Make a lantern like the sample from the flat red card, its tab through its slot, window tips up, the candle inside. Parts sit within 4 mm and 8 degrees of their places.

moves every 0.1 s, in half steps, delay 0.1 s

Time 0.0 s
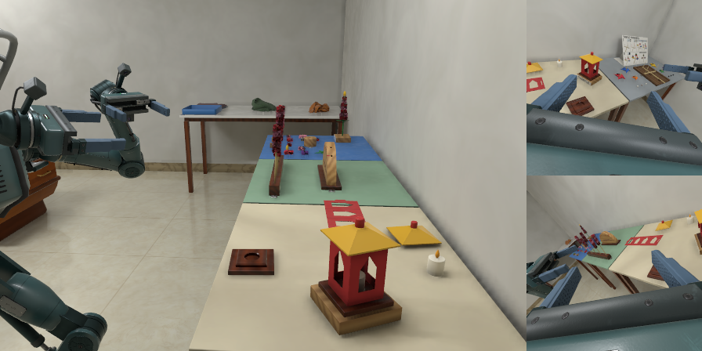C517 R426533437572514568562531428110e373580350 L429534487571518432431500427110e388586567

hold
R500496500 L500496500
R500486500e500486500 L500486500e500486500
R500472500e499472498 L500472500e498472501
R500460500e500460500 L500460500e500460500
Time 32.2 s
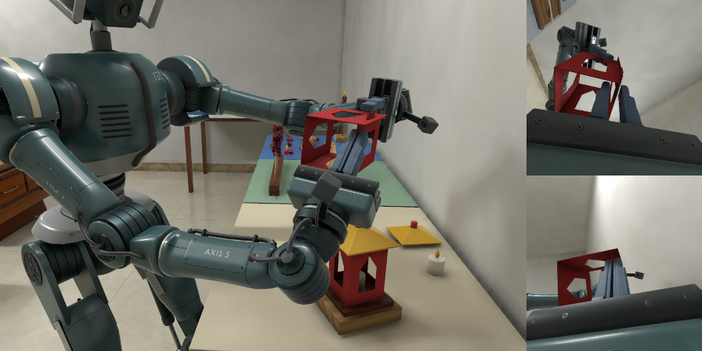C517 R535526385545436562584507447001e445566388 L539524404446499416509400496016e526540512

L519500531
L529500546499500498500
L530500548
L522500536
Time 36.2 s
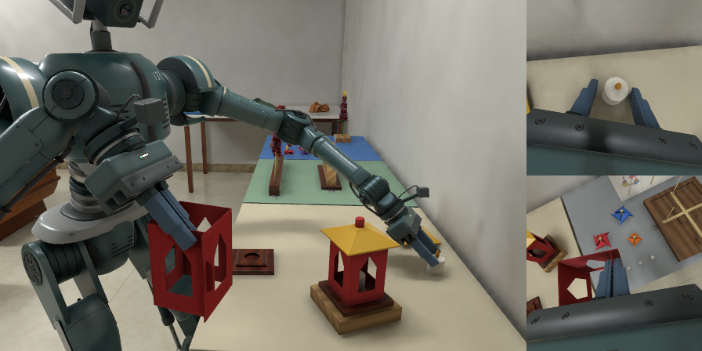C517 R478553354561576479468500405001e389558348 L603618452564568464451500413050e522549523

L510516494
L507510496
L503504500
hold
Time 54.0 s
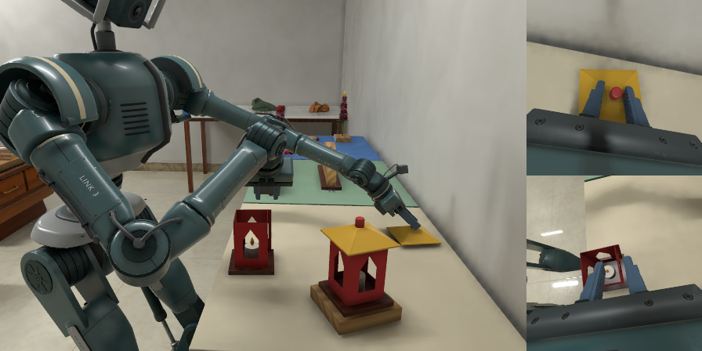C517 R503579463502575566600500497030e453570379 L609616497572568487482500402030e507555540

hold
hold
L498500501
hold
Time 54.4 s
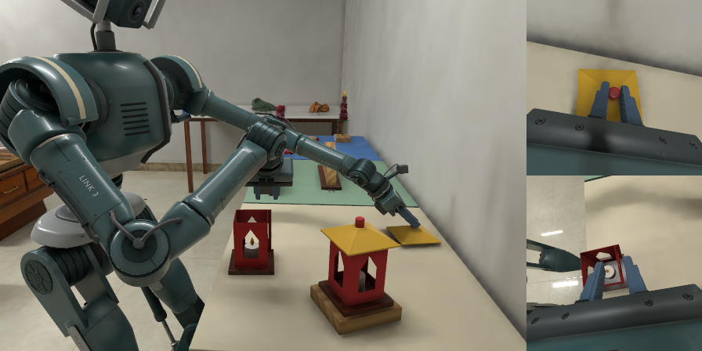C517 R503579463502575566600500497030e453570379 L609616497572568488483500401017e507555540

hold
hold
R503498482502510499500 L499476498500502500500
R505494462502522499500 L492450496500506500500
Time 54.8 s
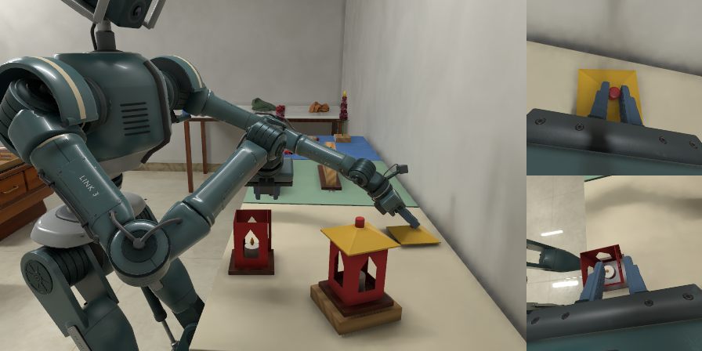C517 R503579461504575566600500494030e452570378 L609614497572569487483500401017e507554541

R504492439502534499500e455510459 L467436486500516500500
R505490422503544497500e440512451 L439440478500528500500
R506488408503552497500e431508446 L417450473499538498500
R507486400502556496500e428502446 L402462468500544500500
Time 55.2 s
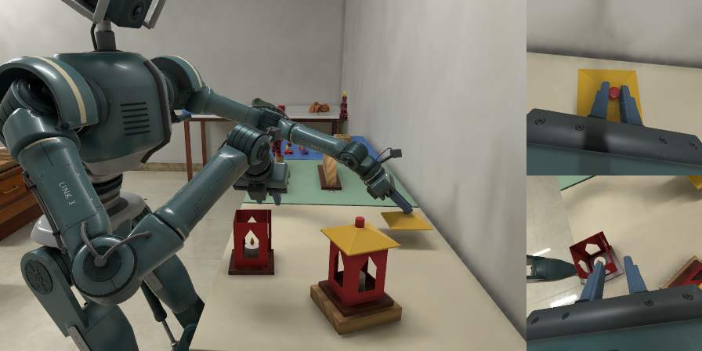C517 R504577448522574564595499468030e444572371 L600603494569568477469500405017e505550552

R506486398502556496500e429498450 L395466466500546500500
R506486395503556497500 L394466467498548501500
R507486397503556497500 L395466466498548501500
R506486398503556497500 L396466467500548500500e475464545
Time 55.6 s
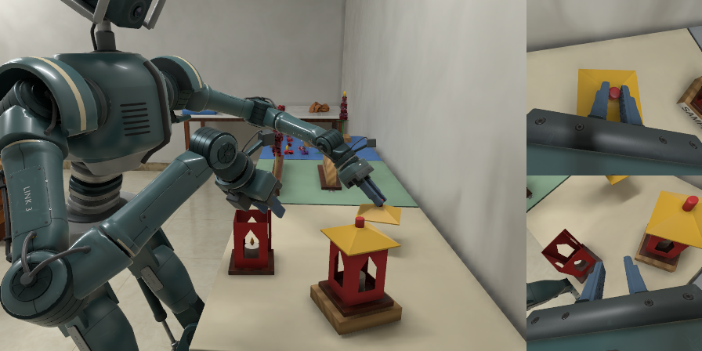C517 R506573422552571547569498428030e425571357 L574594486555568452435500424017e496543570

R506488395502556496500 L396466467500548500500e477462541
R505488394502556496500 L395466468497548500500
R503486392505556496500 L392466468498546501500
R502486394505554496500 L393466470500546500500
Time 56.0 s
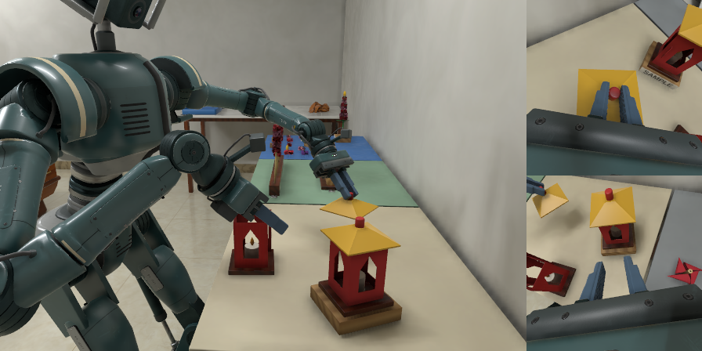C517 R507570402567569526538498407030e415569353 L554588481538568438415499448017e492537577

R500488401502552496500 L392464468500548500500
R497490413500548497500 L393464470499548498500
R497492434502536499500 L399468473499544498500
R499494456502522499500 L408472475498540501500
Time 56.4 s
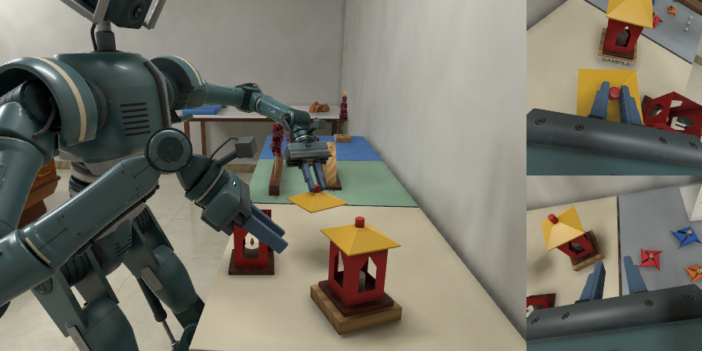C517 R507568380574567499499500400030e407567350 L528579474512568428401500484017e488534581

R500496479500512500500 L432476481498532501500
R499500493 L453484487500522500500
R500500500 L474492493500512500500
hold
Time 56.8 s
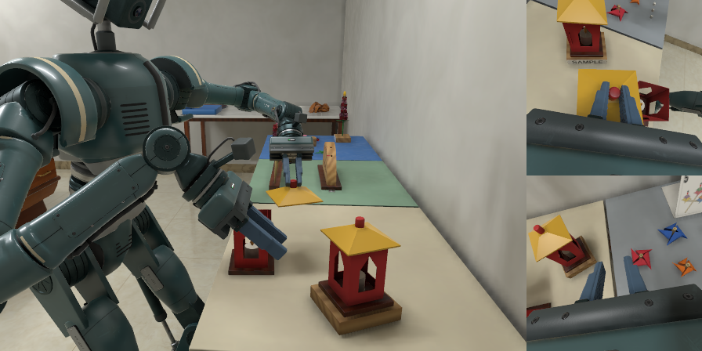C517 R507567377574567495493500400030e407566350 L517576471499568427400500501017e488533581

hold
hold
hold
L478502495500506500500
L453504487498514501500
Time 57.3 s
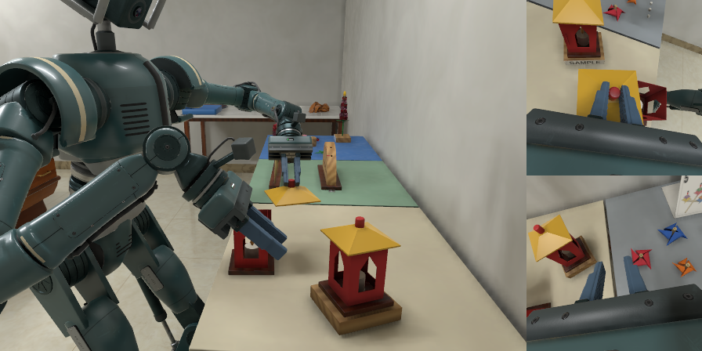C517 R507567377574567495493500400030e407566350 L517576471499568427400500502017e488533581

L431506483500520503500
L418508480500522503500
L415510480500524503500e509504492
L424512481500522503500
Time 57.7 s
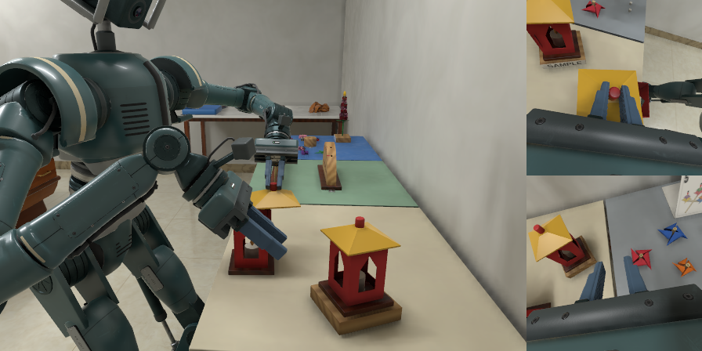C517 R507567377574567495493500400030e407566350 L500577467486568428401498517017e489535580

L453518487500514500500
L478526495500506500500
L492520499
hold
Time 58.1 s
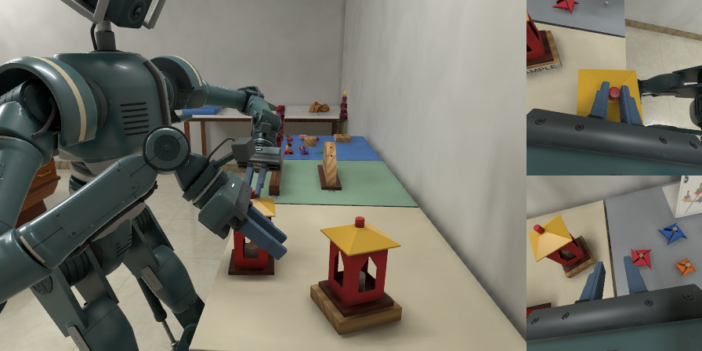C517 R507567377574567495493500400030e407566350 L491582465479567429403498526017e490537579

L500500500
hold
hold
L500504500502500499500
L500508500
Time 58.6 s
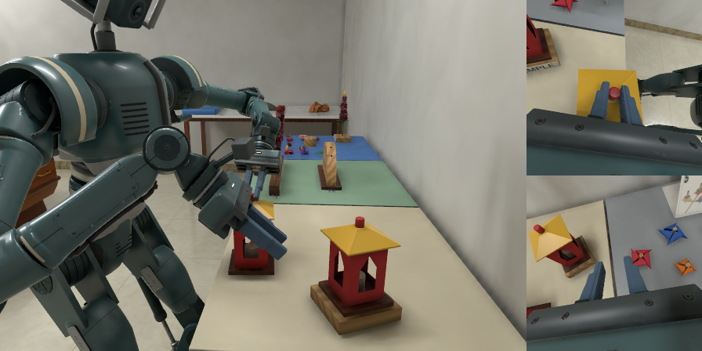C517 R507567377574567495493500400030e407566350 L491582465479568429403498526017e490537579

L499508498502500499500
L502510499
L500510500
L500510500
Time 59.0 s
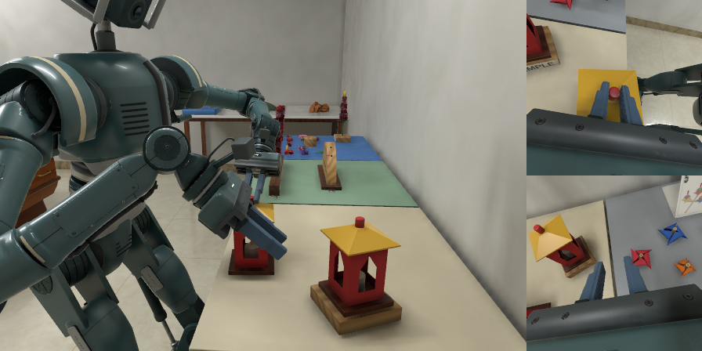C517 R507567377574567495493500400030e407566350 L491584465480568430403498526017e490538578

L500508500
L500508500
L500510500
L500500500
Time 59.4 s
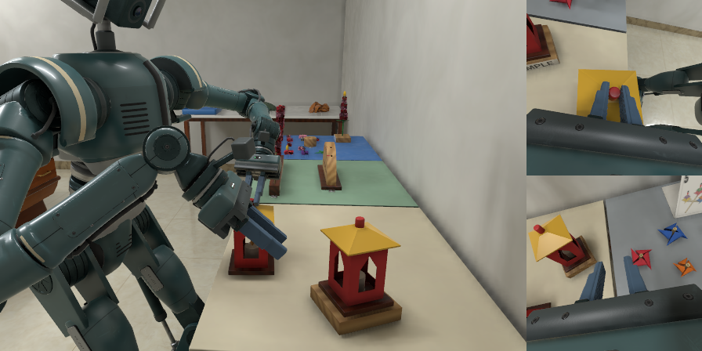C517 R507567377574567495493500400030e407566350 L491585464480568430403499526017e490538578

hold
hold
hold
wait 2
L500500500500500500511
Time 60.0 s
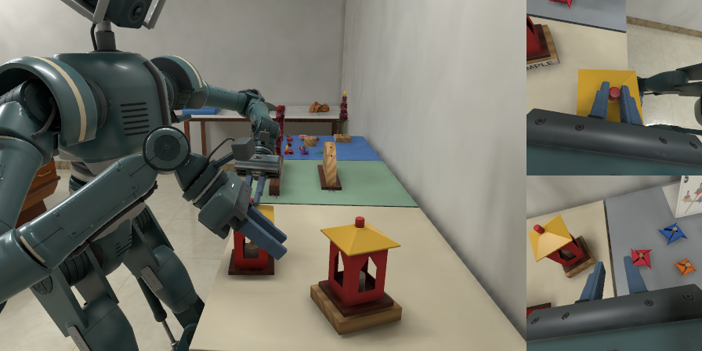C517 R507567377574567495493500400030e407566350 L491585464480568430403498526017e490538578

L500500500501500502500
hold
hold
L501498502500500500532
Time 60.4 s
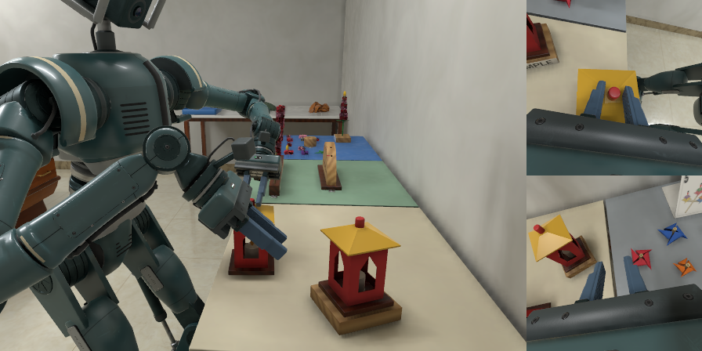C517 R507567377574567495493500400030e407566350 L491585464480569430403497526028e490538578

L503486510
L505470519
L506456529
L510448536
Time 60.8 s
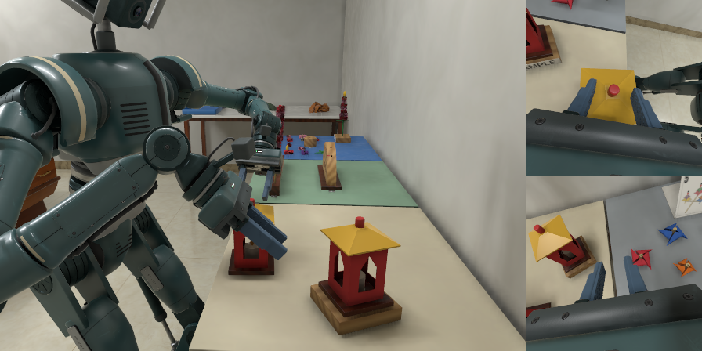C517 R507567377574567495493500400030e407566350 L492581467480569430403497526059e489536580

L513440544
L515432552
L515428555499502498500
L514430554
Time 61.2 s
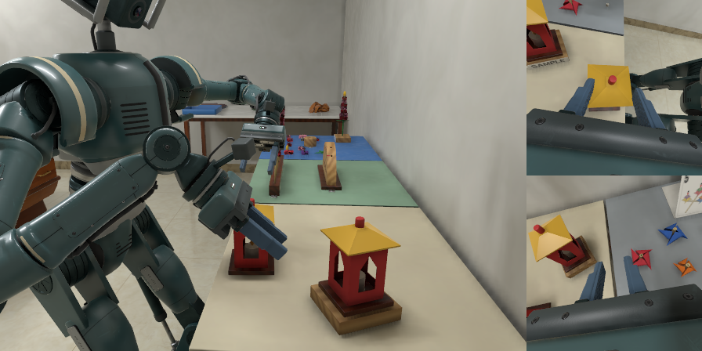C517 R507567377574567495493500400030e407566350 L496565480480569430403498526060e478526589

L513444544
L510460531
L506478516
L502492506
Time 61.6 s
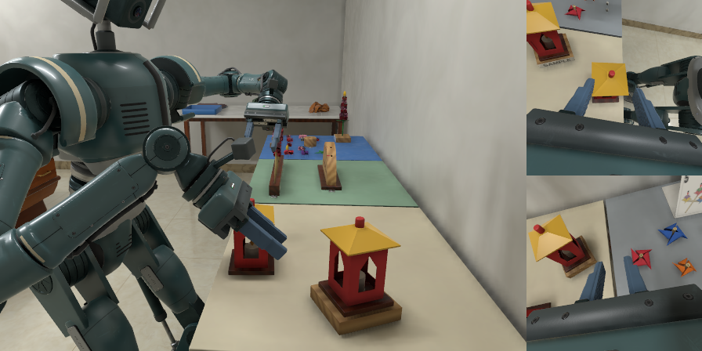C517 R507567377574567495493500400030e407566350 L498556487480569430404498526060e473523592

hold
hold
L500500500
hold
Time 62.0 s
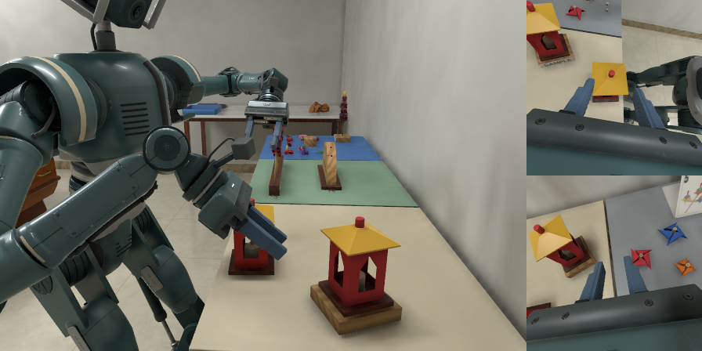C517 R507567377574567495493500400030e407566350 L498555487479569430404498526060e472522592

hold
hold
hold
hold
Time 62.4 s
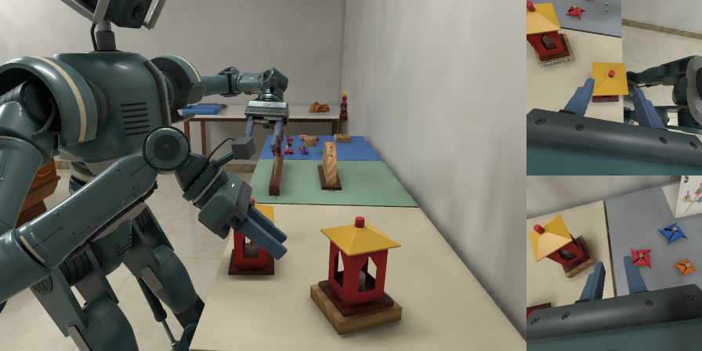C517 R507567377574567495493500400030e407566350 L498555487479569430404498526060e472522592

done
